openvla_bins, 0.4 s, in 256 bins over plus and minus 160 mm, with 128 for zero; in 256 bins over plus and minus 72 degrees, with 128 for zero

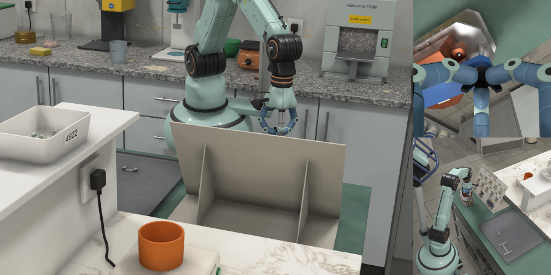R 199 -3 1700, -3 93 36, -3 -36 93, 12, tips 0 -14 130, 12 6 130, -13 7 131. Base. Camera 741, 3 -94 -35

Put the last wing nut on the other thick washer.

128 129 129 126 184 149 0 128 128 128 128 128 128 128 128 128 128 128 128
